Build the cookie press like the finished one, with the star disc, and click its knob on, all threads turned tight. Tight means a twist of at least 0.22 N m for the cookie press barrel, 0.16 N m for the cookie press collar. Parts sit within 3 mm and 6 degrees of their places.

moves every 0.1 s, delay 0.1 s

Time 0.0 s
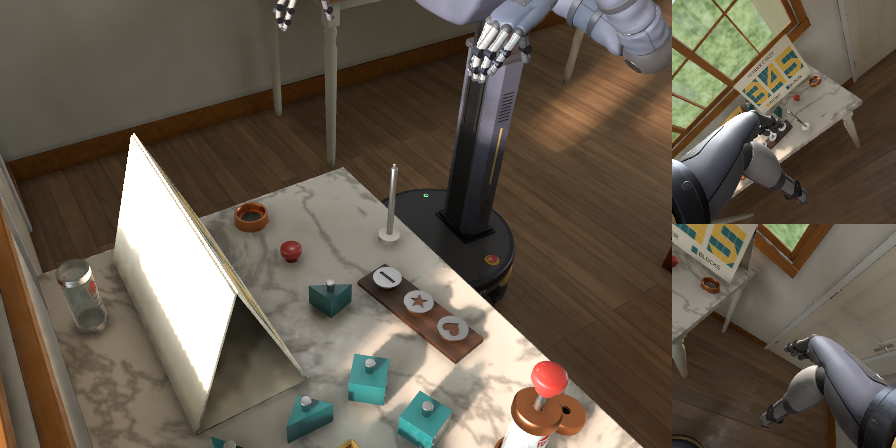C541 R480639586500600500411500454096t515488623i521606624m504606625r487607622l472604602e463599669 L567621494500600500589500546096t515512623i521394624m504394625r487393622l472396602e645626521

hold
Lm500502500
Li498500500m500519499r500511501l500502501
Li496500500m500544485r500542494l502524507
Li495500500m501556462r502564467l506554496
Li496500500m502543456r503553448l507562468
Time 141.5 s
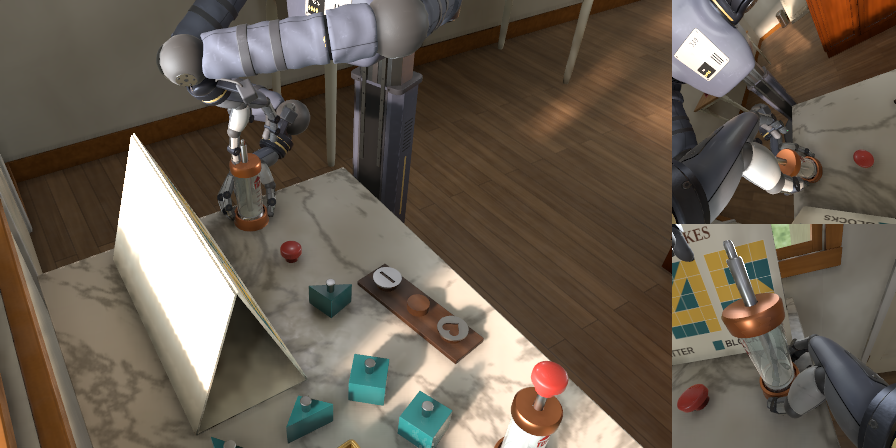C541 R454696484510567426402495482059t514510624i524583625m507583625r490543556l478542551e408654566 L461651474500600500451500413073t515497625i524409625m507409625r490460566l478461559e523593463

L509507489500467500500
L509508489500467500500e534504494
L509508489500467500500e535501496
L508509490500468501500e534502497
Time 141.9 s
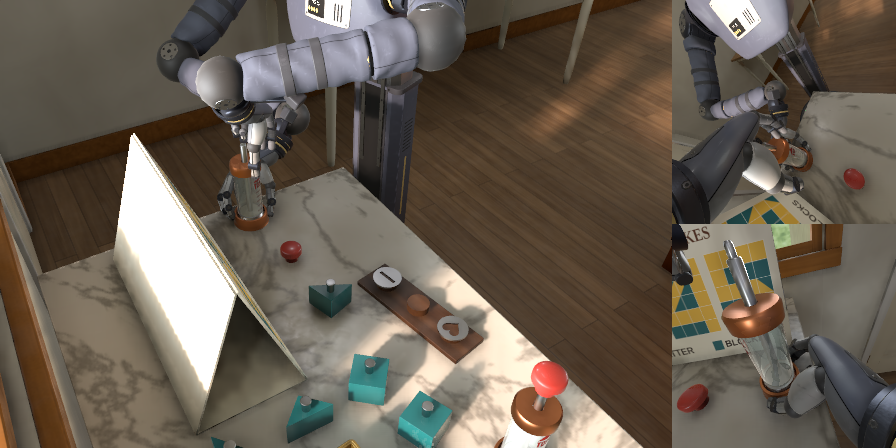C541 R454696484510567426402495482059t515510624i524583625m507583625r490543556l478542551e408654566 L464654469501600500498500400073t515497625i524409625m507409625r490460566l478461559e537594460

L508510490500468501500e536502499
L508510490500467500500e534503500
L507510491500467500500e534502502
L507512492500468500500e531502503
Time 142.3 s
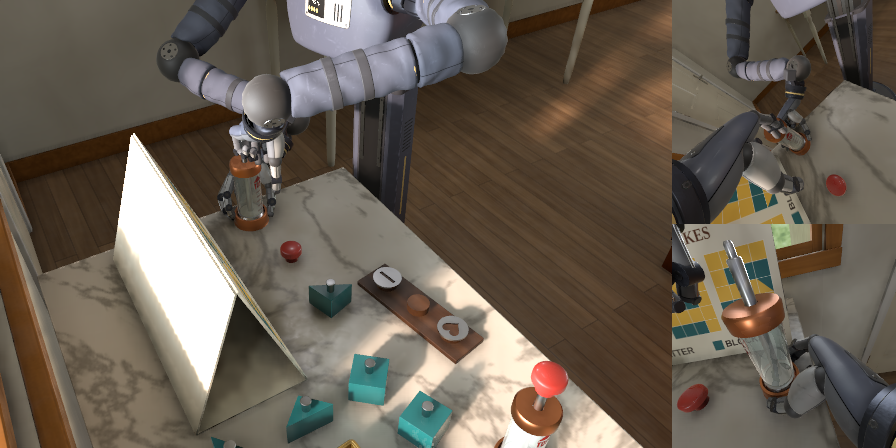C541 R454696484510567426402495482059t515509624i524583625m507583625r490543556l478542551e408654566 L468658464500600500545500411073t515497625i524409625m507409625r490460566l478461559e551595460

L507512492500468500500e532500505
L506512493500467500500e530498506
L505513493499467500500e526498506
L505513493499467500500e522496506
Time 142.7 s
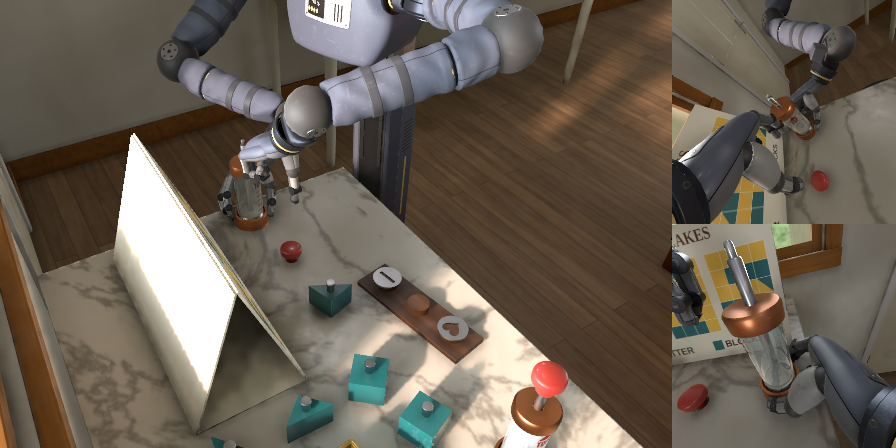C541 R454696484510567426402495482059t515509624i524583625m507583625r490543556l478542551e408654566 L470664461501600500582500443073t515497625i524409625m507409625r490460566l478461559e563595462

L505514494500467501500e519497506
L504514495500468500500e518502505
L504514496500468500500e512508503
L503514496500469500500e509508502
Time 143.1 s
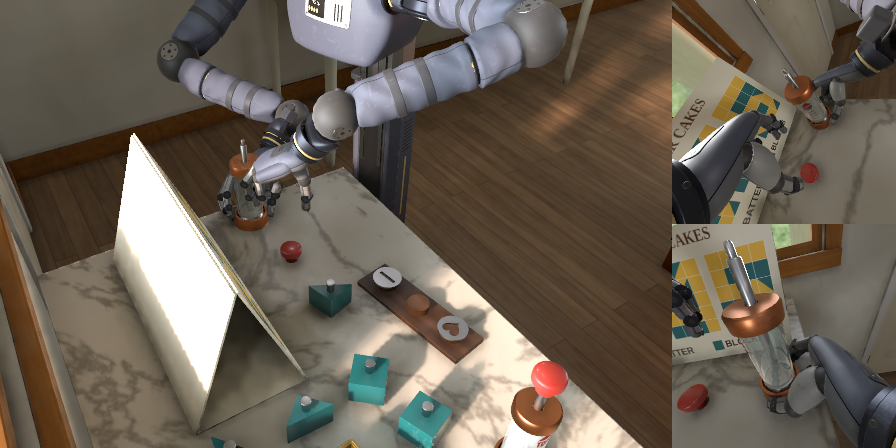C541 R454696484510567426402495482059t515509624i524583625m507583625r490543556l478542551e408654566 L472670458501600500599499487073t515497625i524409625m507409625r490460566l478461559e570596464

L503514497500470500500e506512501
L503514497500469500500e506517501
L503514495499468500500e500516499
L503514495499467500500e495515497
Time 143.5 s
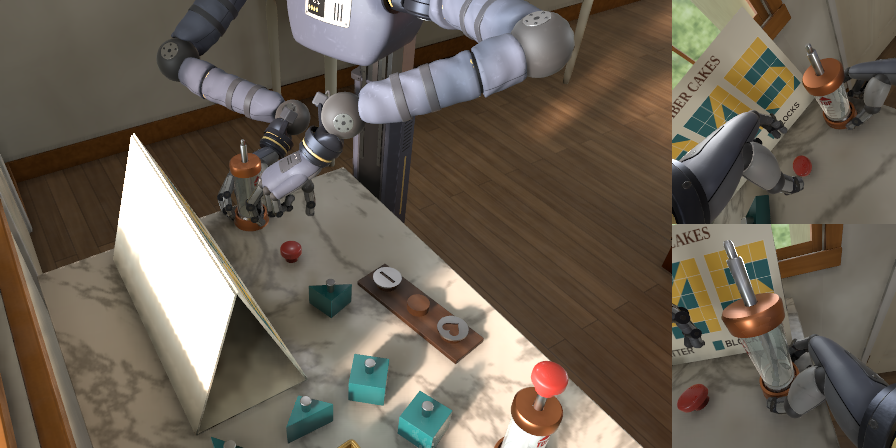C541 R454696484510567426402495482059t515510624i524583625m507583625r490543556l478542551e408655566 L474676457500600501595499532073t515497625i524409625m507409625r490460566l478461559e572602464

L502513495499468501500
L502514496500471500500
L502511496500476500500
L501507498499483500500
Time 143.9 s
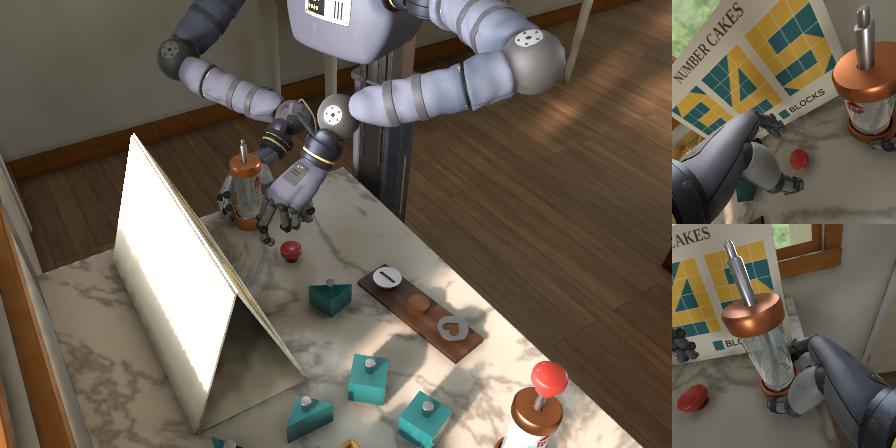C541 R454696484510567426402495482059t515509624i524583625m507583625r490543556l478542551e409654567 L475682455500600501572499569073t515497625i524409625m507409625r490460566l478461559e568607463

L501503499499491500500
Rt503531495
hold
hold
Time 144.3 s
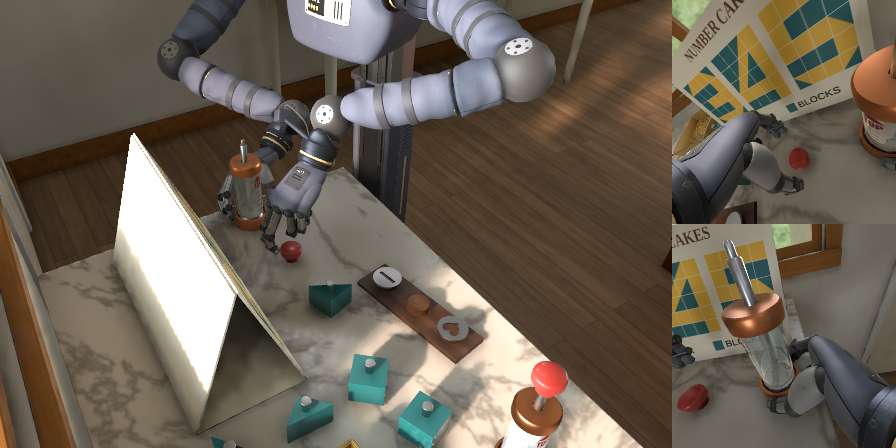C541 R454696484510567426402495482059t515509624i524583625m507583625r490543556l478542551e408654567 L475683454500600500563500578073t515497625i524409625m507409625r490460566l478461559e567608462

hold
L501509501t500497500i500506500m500505500
L501517502
L501520502i500506500m500505500
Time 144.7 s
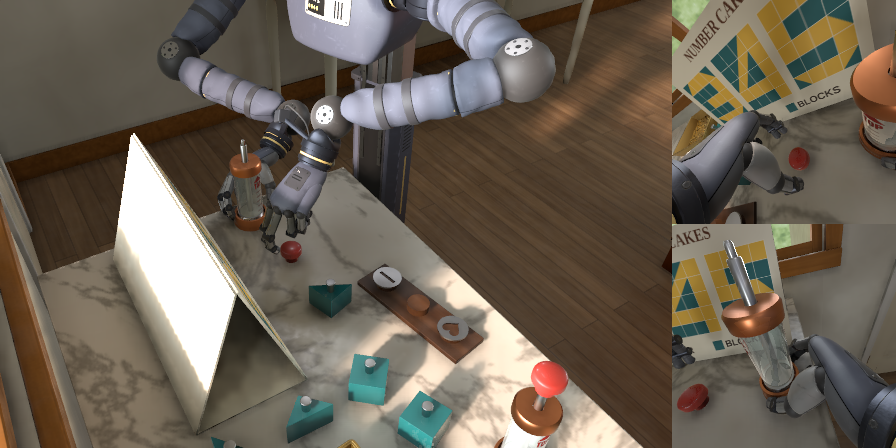C541 R454696484510567426402495482059t515509624i524583625m507583625r490543556l478542551e409654567 L475686455500600500563500577069t516496625i524412625m507412625r490460566l478461559e566610462

L501518501t499497500i500503500m500504500
L501514500t499497500
L500509501t500497500
L500504500t500497500
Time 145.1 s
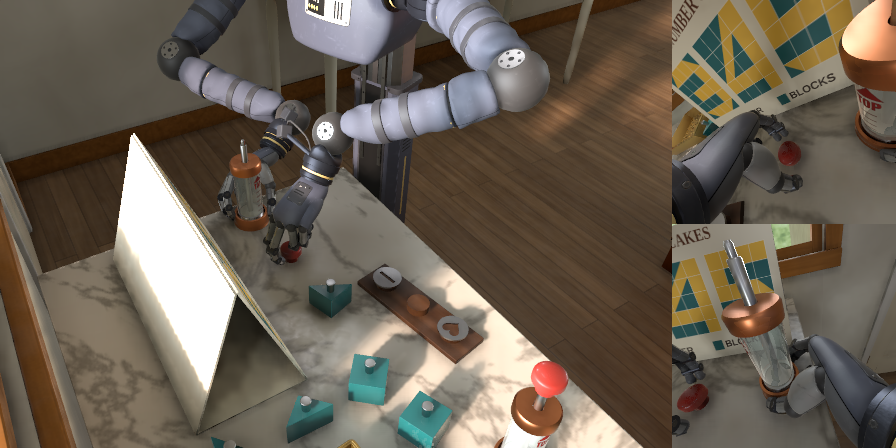C541 R454696484510567426402495482059t515509624i524583625m507583625r490543556l478542551e409654567 L476693455500600500563500577062t515493625i524416625m506416625r490460566l478461559e565613462

Lt500499500i500502500m500501500
L500500500t500490499i500506500m500505499r500499498l501500499
Lt500498500i500502500m500502500r500499500l501500500
Li500499500m500499500
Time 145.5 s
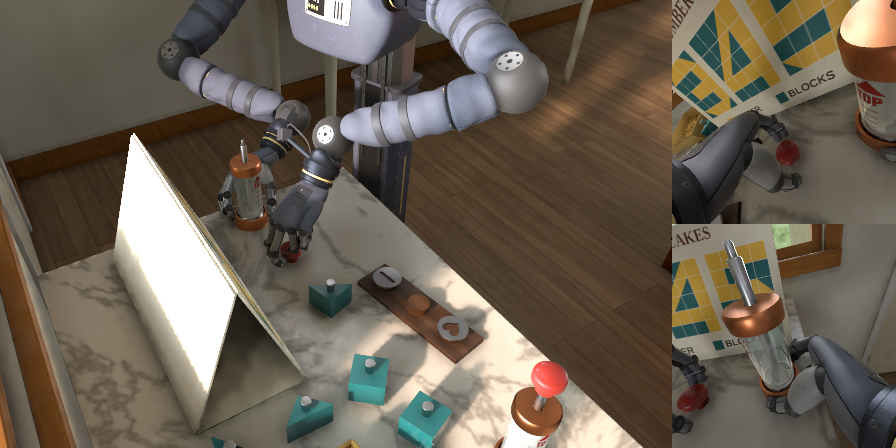C541 R454696484510567426402495482059t515509624i524583625m507583625r490543556l478542551e409654567 L476693455500600500563500577053t515487624i524420625m506419625r490460565l479461559e565613462

Lr500500501
Lt500502500
Li500499500m500499500
Lt500496500i500504500m500504500
Lt500495500i500505500m500505500
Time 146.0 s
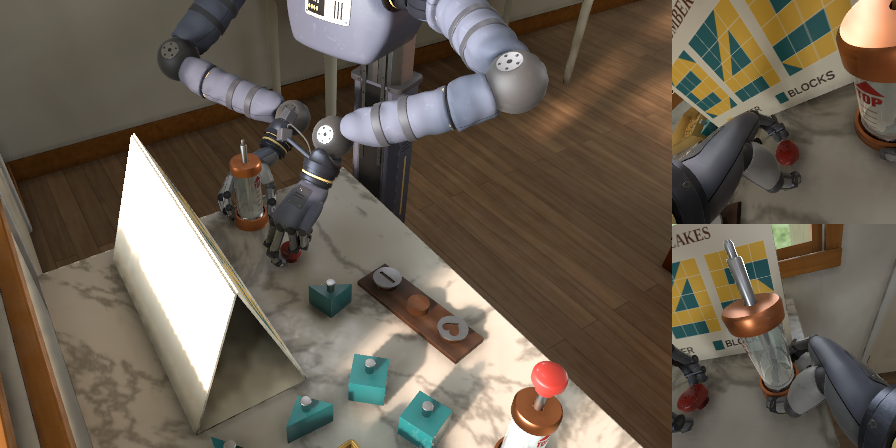C541 R454696484510567426402495482059t515509624i524583625m507583625r490543556l478542551e409654567 L476693455500600500563500577056t515489625i524418625m506418625r490460566l479461559e565613462

Li500505500m500505500
Lt500496500i500505500m500505500
Lt500496500i500505500m500505500
Lt500496500m500505500
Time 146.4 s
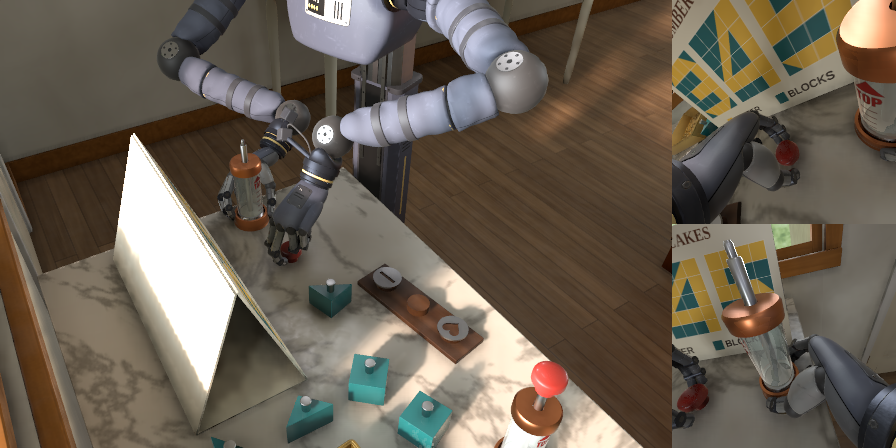C541 R454696484510567426402495482059t515509624i524583625m507583625r490543556l478542551e409654567 L476693455500600500563500577044t515483625i524425625m506425625r490460566l479461559e565613462

Lt500496500i500504500m500505500
Lt500495500i500504500m500505500
Lt500495500i500504500m500505500
Lt500498500i500504500m500505500
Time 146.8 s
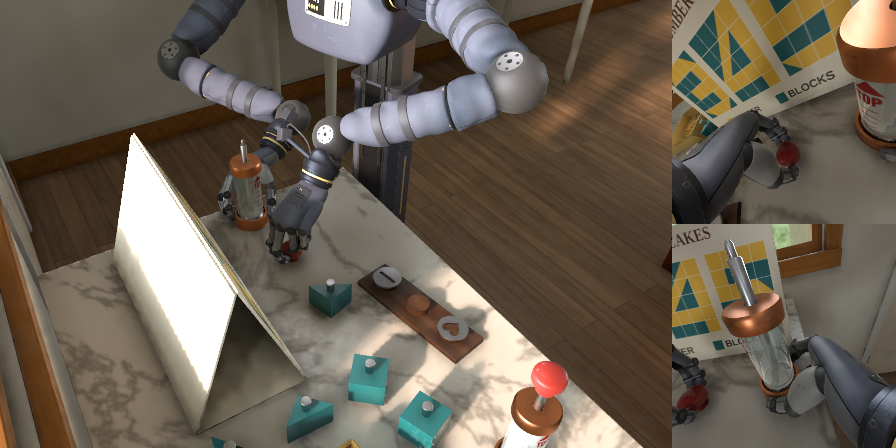C541 R454696484510567426402495482059t515509624i524583625m507583625r490543556l478542551e409654567 L476693455500600500563500577035t515479625i524429625m506430626r490460566l479461559e565613462

Lt500497499i500501500m500501500
Lt500492499i500502500m500502499r500500498l500500499
Lt501490498m500502499r500500497l500500497
Li500503499m500504498
L500499500i499504499m500505498r500500497
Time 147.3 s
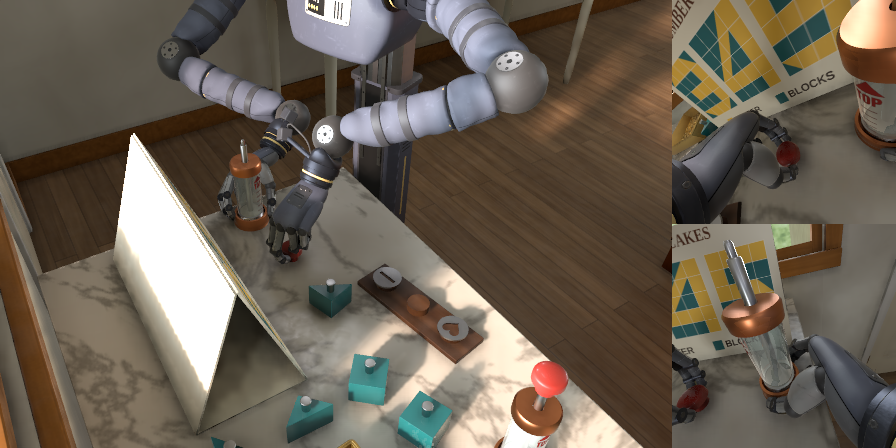C541 R454696484510567426402495482059t515509624i524583625m507583625r490543556l478542551e409654567 L476693455500600500563500577034t515478625i524429626m506430626r490460564l479460557e565613462

L500496500t500492499i499505499r500500497l501499498
Rt501531495 L500493500m500505499l501499498
L500487501r500500497l500499498
L499480502
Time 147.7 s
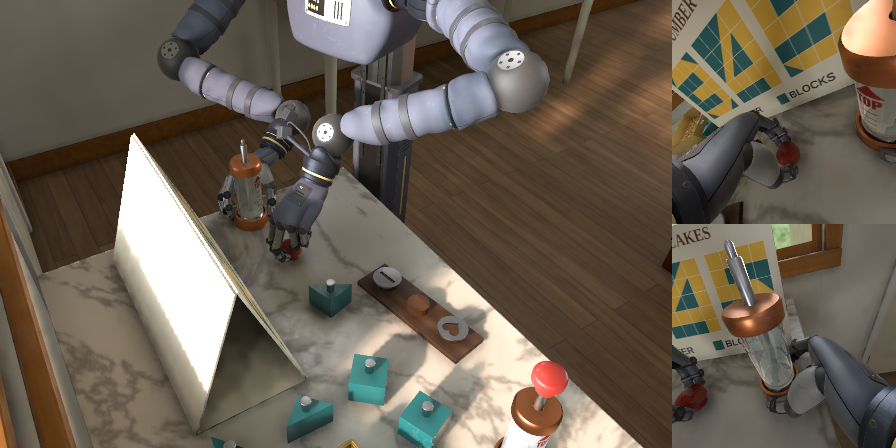C541 R454696484510567426402495482059t515509624i524583625m507583625r490543556l478542551e409654567 L476691455500600500563500577033t515478625i524430625m507430625r490460561l479460555e566612462

L497466504r500499497l500500498e502484500
L494454507e501478499
L492447510e499476500
L490446513e498477499
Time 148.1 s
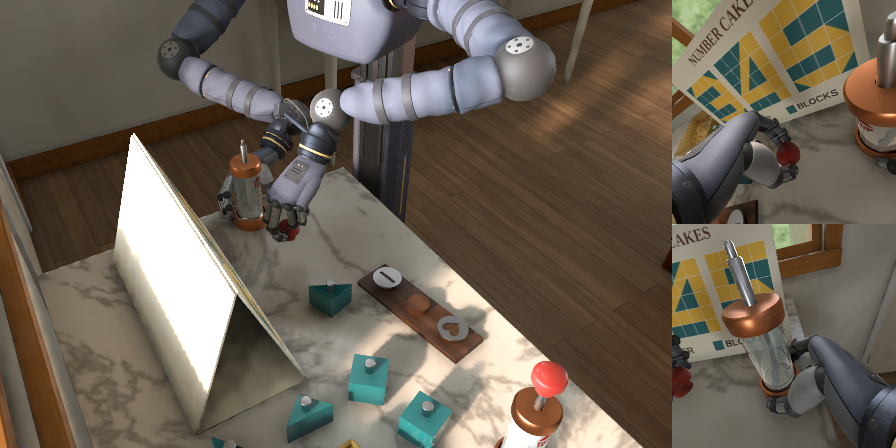C541 R454696484510567426402495482059t515509624i524583625m507583625r490543556l478542551e409654567 L474676457500600500563500577033t515479625i524430625m507431625r490459558l479459553e567604462

L487447516i500503499r500499499l500499499e492479498
L484451520e485478497
L479456526e475477496
L475460531e468476496
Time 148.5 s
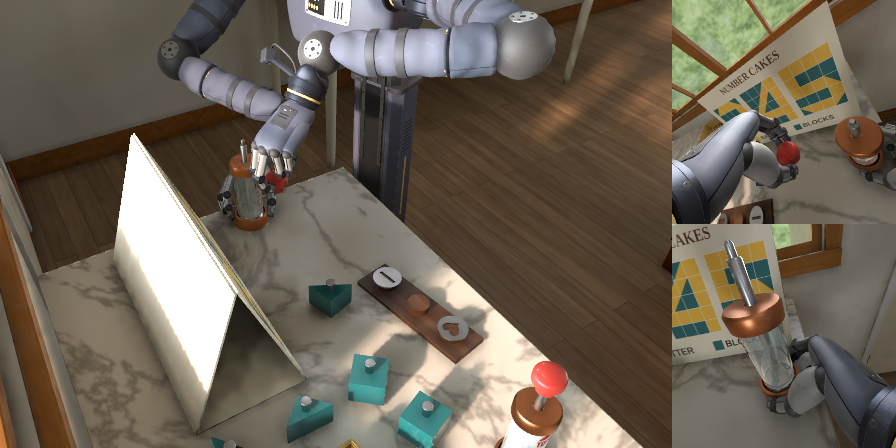C541 R454696484510567426402495482059t515509624i524583625m507583625r490543556l478542551e408654567 L468654464500600500563500577033t515478625i524430625m507431625r490458557l478459552e560594461

L473467535e460478498
L472474535e458479500
L476481530
L482487522
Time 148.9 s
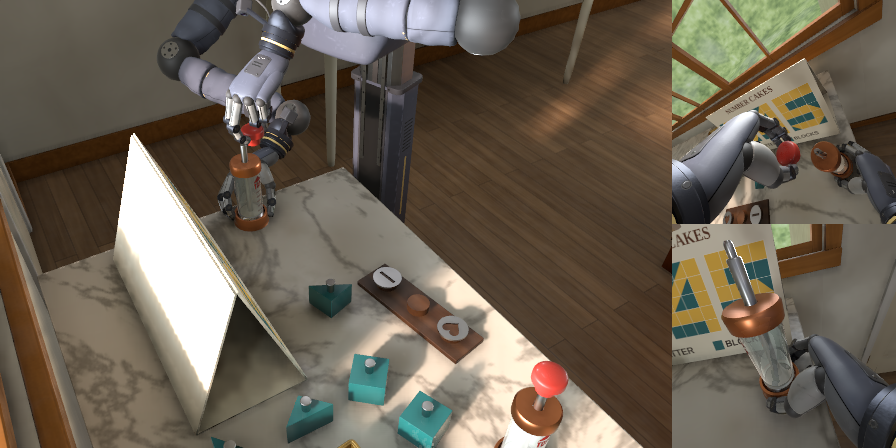C541 R454696484510567426402495482059t515509624i524583625m507583625r490543556l478542551e409654567 L457640479500600499563500577033t515478625i524430625m507431625r490458557l478459552e543586461

L491493512
hold
L501500500
hold
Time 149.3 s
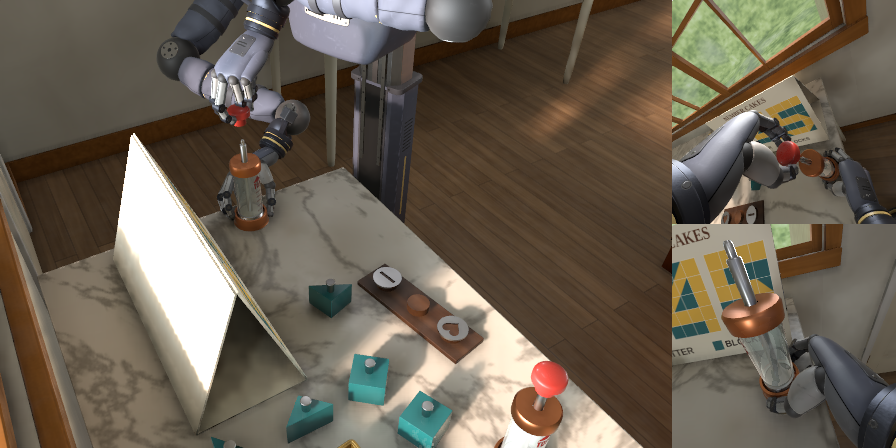C541 R454696484510567426402495482059t515509624i524583625m507583625r490543556l478542551e408654567 L453638484500600500563500577033t515478625i524430625m507431625r490458557l478459552e539584462

hold
hold
L501506499
L501513498
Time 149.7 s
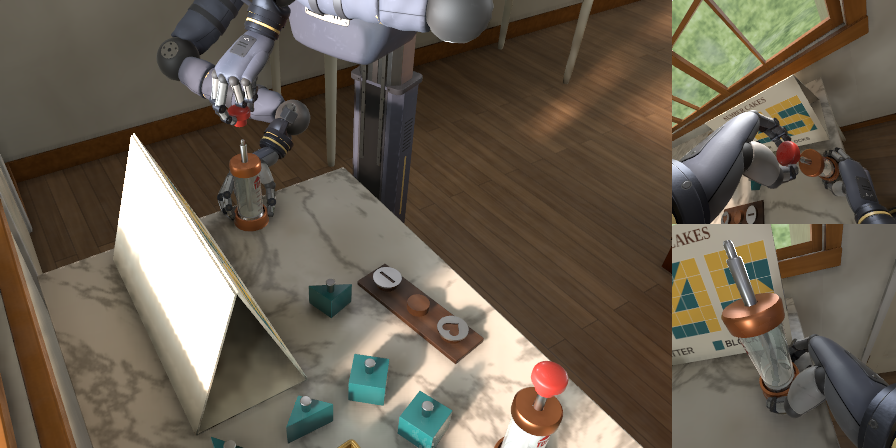C541 R454696484510567426402495482059t515509624i524583625m507583625r490543556l478542551e408654567 L454639483500600500563500577033t515478625i524430625m507431625r490458557l478459552e540585462

L501516498
L501514498
L501511499
L500508500
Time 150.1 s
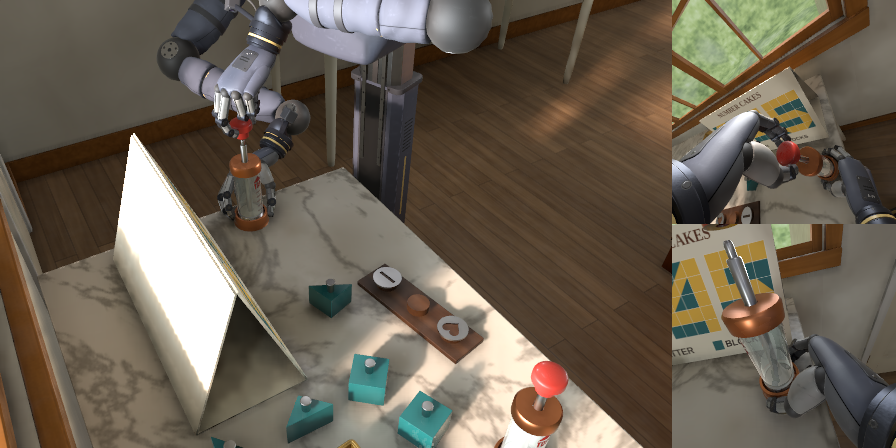C541 R454696484510567426402495482059t515509624i524583625m507583625r490543556l478542551e408654567 L454645482500600500563500577033t515478625i524430625m507431625r490458557l478459552e540588461

L500507500
L500507500
hold
L500501501
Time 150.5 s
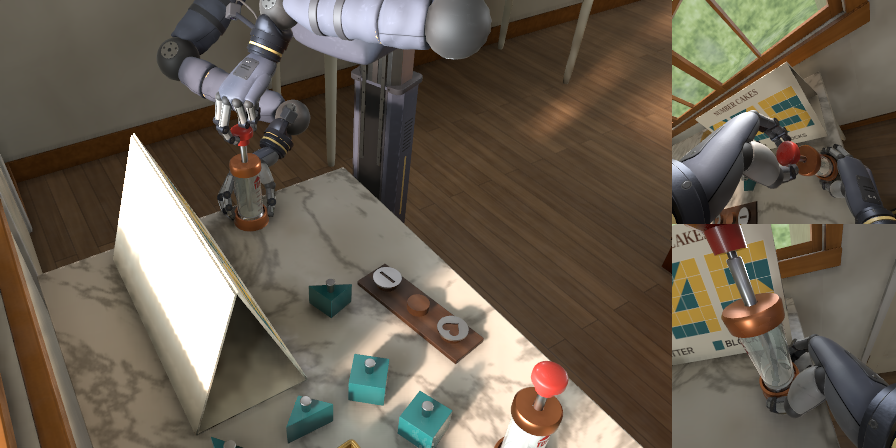C541 R454696484510567426402495482059t515509624i524583625m507583625r490543556l478542551e408654567 L454648482500600500563500577033t515478625i524430625m507430625r490458557l478459552e539590460

hold
hold
hold
L500503500t502481495i499508498m499509497r500500501l500501501
L500506500t504468489i498515496m499515494
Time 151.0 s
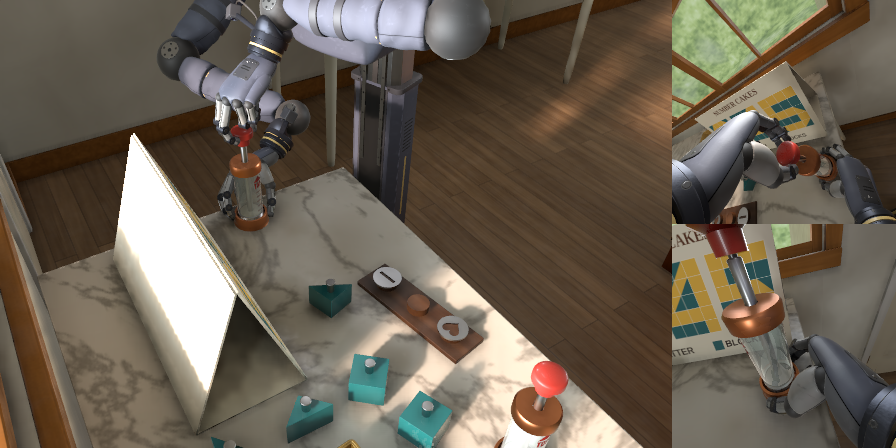C541 R454696484510567426402495482059t515509624i524583625m507583625r490543556l478542551e408654567 L454648482500600500563500577033t515478625i524430625m506431625r490458557l478459552e539590460

L500508500t505458482i497521494m499521491
L501511500r499499499l500499499
L501514500e499505499
L500517500501500499500r500499498e498505499
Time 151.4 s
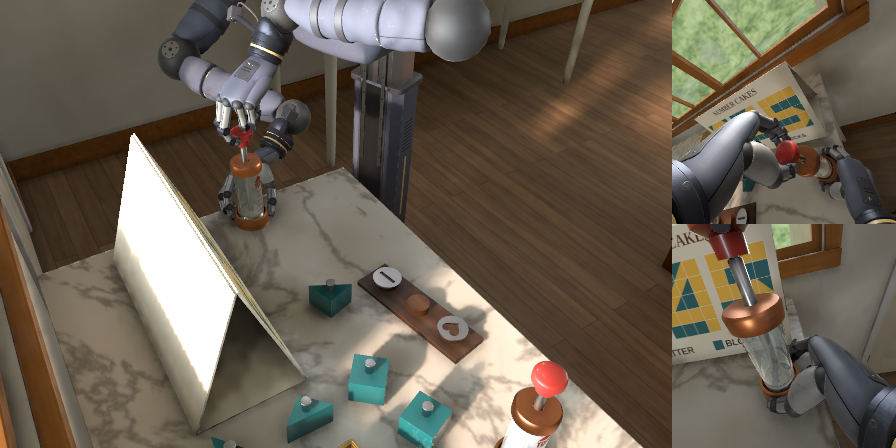C541 R454696484510567426402495482059t515509624i524583625m507583625r490543556l478542551e409653567 L454649483499600499563501577031t515476624i524430625m506431625r490457557l478459552e539591460

L500517499e499504499
L500516499e499505499
L500512499
Rm499486497 L500509499
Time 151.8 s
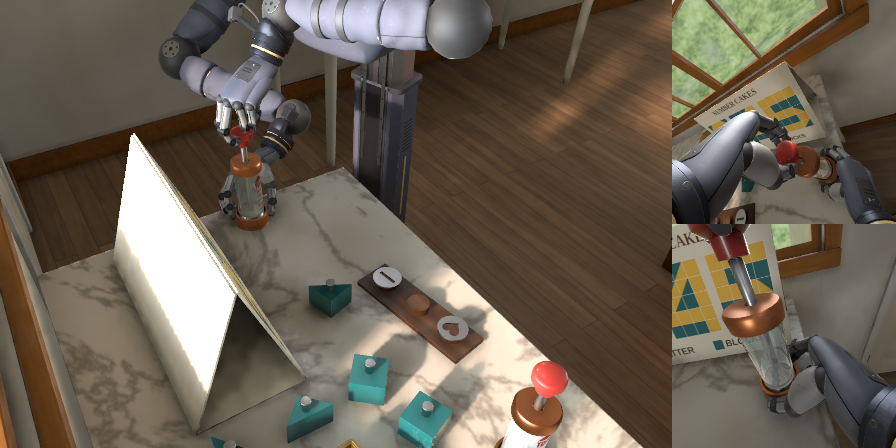C541 R454696484510567426402495482059t515510625i524583625m507583625r490543556l478542551e409654567 L454649483499600499564501577031t515476624i523430625m506431624r490457556l478458551e539590460

L500506499
L501503499
L500503499
L500503500
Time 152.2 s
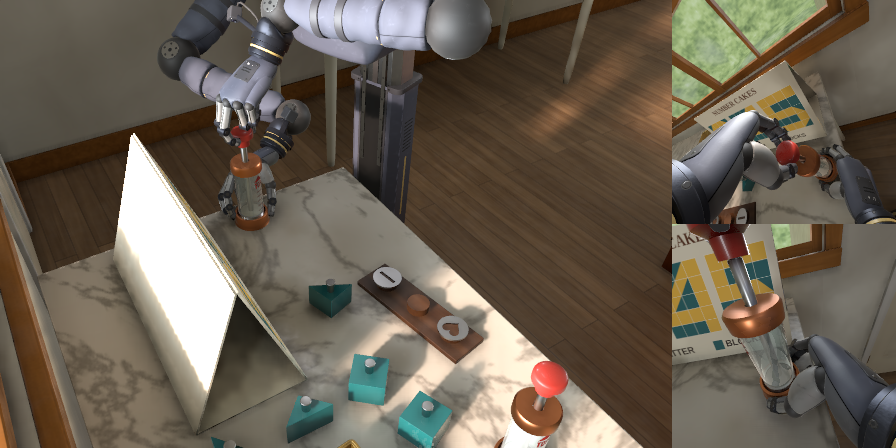C541 R454696484510567426402495482059t515509625i523583625m506583625r490543556l478542551e408654567 L454649482500600500564500577030t515477624i523431625m506432625r490457556l478458551e539590460

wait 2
Rt502524497i499488499m500490498 Lt503468489i498516496m500515495
R500500500t500508500i500496500m500497500 Lt501489498i499505499m500505499
Rt500499500i500501500m500501500e502505504 Lt500501500i500499500m500499500
Rt500498500i500502500m500502500 Lt500502500i500498500m500498500
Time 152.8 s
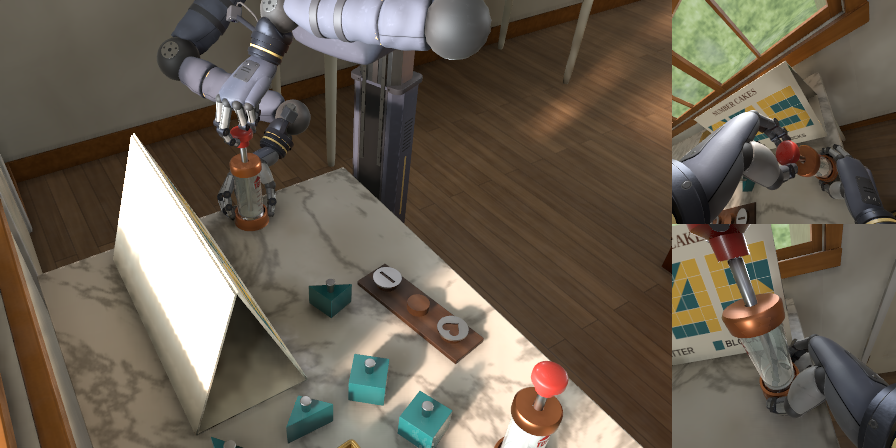C541 R454696484510567426402495482061t515508625i524584625m506584625r490543556l478542551e409654567 L454649482500600500564501577033t515478624i524430625m506431625r490457556l478458551e539590460

Rt500497500i500503500m500503500 Lt500503500i500497500m500497500
Rt500497500i500504500m500504500 Lt500503500i500496500m500496500
Rt500491500i500510500m500510500r500499502l501498502 Lt500512500i500487500m500487500r500501502l501502503
Rt500493500i500507500m500508500r500498506l500499503 Lt500512500i500487500m500486500r500502506l500501503
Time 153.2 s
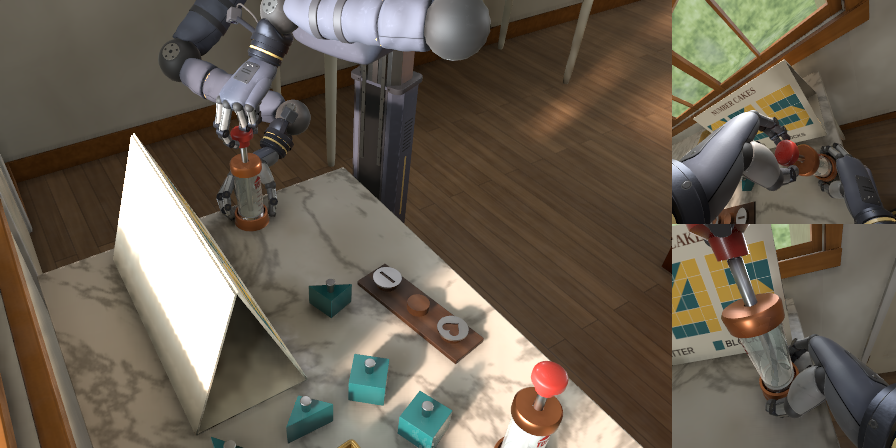C541 R454696484510567426402495482071t515503625i524590625m506589625r490543556l478541552e409655568 L454649483500600500564500577044t515483624i524424625m506425625r490457556l478459552e539590460

Rr500499504l501498506 Lt500509500i500492500m500491500r500501504l501502505
Ri500501500r500499503 Lt500503500r500501503
Rt500501500r500500502l500500503 Lr500502503l500500502
Rl500500502e501504503 Lr500502504l500500502
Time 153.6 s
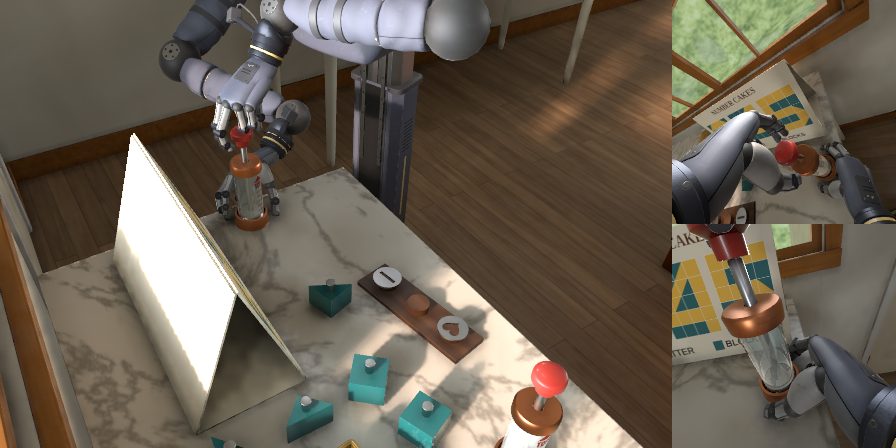C541 R454696484510567426402495482081t515499625i524594625m506594625r490541561l479539557e409655568 L454649483500600500564500577061t515491624i524415625m506415625r490459562l479461557e539590460

R500498501r500500502l500500502e502507506 L500498500
R499489509r500500502e499511513 L500488500
R498478517r500500502e497514521 L501477500r500499501l500500502
R496468526r500500502e494512524 L506468501r500499501
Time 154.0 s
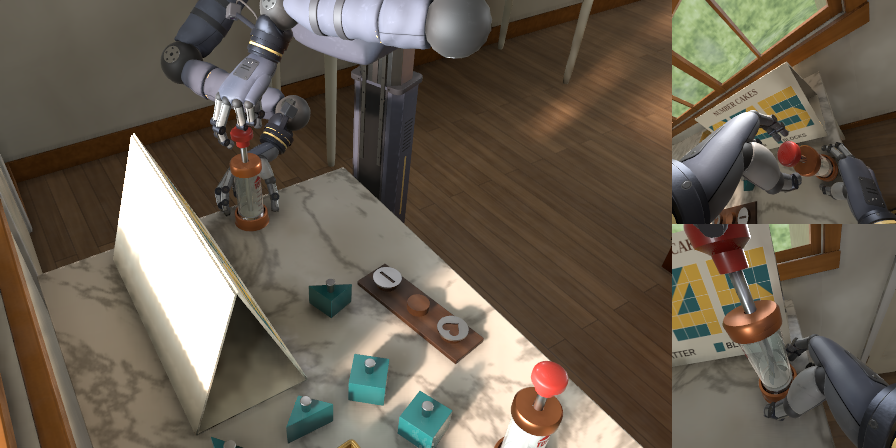C541 R453691487510567426402495482080t515499625i524595625m506594625r490541564l478539559e409659573 L454645482500600500564500577061t515491624i524415625m506415625r490461565l478461558e540588461

R495462532e494511525 L514464501
R495461535 L528470502l501500500
R495464535r500499501 L540479502
R497471530 L544485501
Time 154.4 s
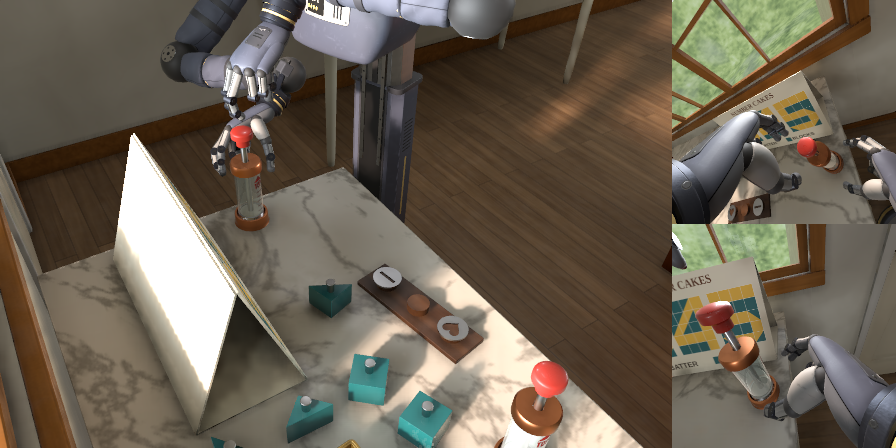C541 R451675502510567426402495482080t515499625i524595625m506594625r490541565l478539559e405661582 L465632483500600500564500577061t515491624i524415625m506415625r490460566l479461559e552583462

R498479522 L541487501
R498489512 L533489501
L523492501
L512496500
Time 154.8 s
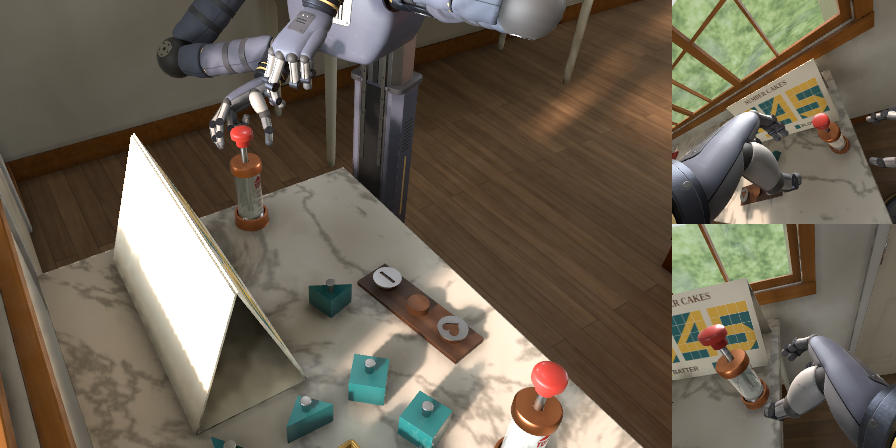C541 R450669508510567426402495482080t515499625i524595625m506594625r490540566l478539559e403661584 L480627483500600500564500577061t515491624i524415625m506415625r490460566l479461559e568585465

L504499500
hold
hold
hold
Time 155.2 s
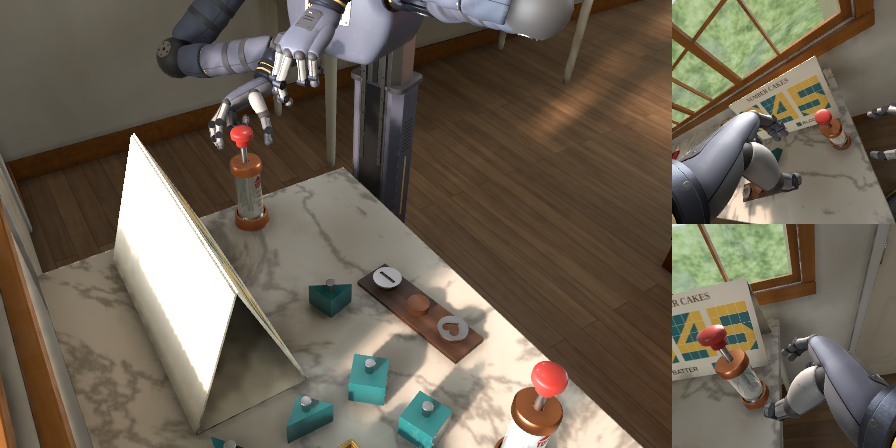C541 R450669508510567426402495482080t515499625i524595625m506594625r490540566l478539559e403661584 L481627483500600500564500577061t515491624i524415625m506415625r490460566l479461559e569585465

hold
hold
hold
hold
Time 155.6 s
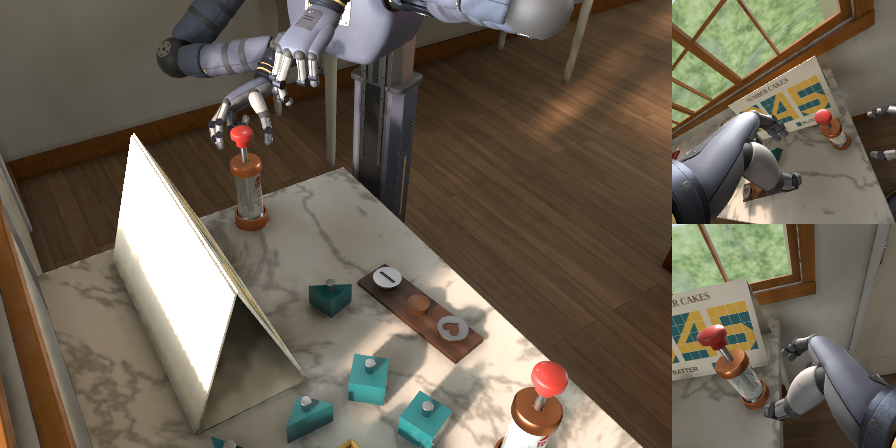C541 R450669508510567426402495482080t515499625i524595625m506594625r490540566l478539559e403661584 L481627483500600500564500577061t515491624i524415625m506415625r490460566l479461559e569585465

hold
hold
hold
hold
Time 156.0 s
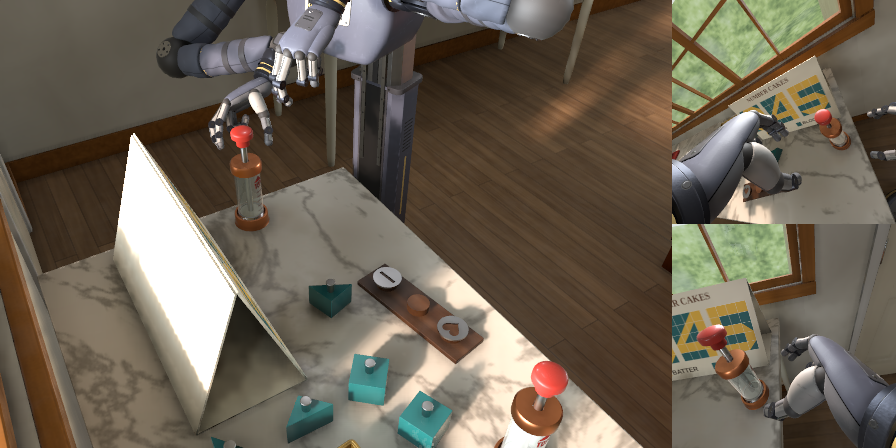C541 R450669508510567426402495482080t515499625i524595625m506594625r490540566l478539559e403661584 L481627483500600500564500577061t515491624i524415625m506415625r490460566l479461559e569585465

done
